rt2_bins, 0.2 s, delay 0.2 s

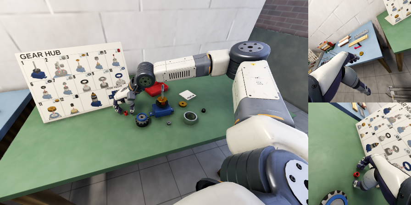R 541 -185 876, 0 0 -100, 77 64 0, 43, tips 15 18 125, 24 76 126, 6 76 126, -10 42 62, -22 39 57. L 376 499 1089, 0 0 -100, -100 0 0, 96, tips 15 12 123, 21 -106 124, 4 -106 125, -13 -107 122, -28 -104 102. Base. Head -36 41. Camera 119 -49 1292, 62 -44 -65, -58 -81 0

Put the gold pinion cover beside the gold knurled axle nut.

0 116 106 151 128 128 128 112 128 128 128 128 128 128 128 128 128 128 128 129 128 128 128 128 128 128 128 128 128 0 128 128 128 128 128 128 128 128 128 128 128 128 128 128 128 128 128 128 128 128
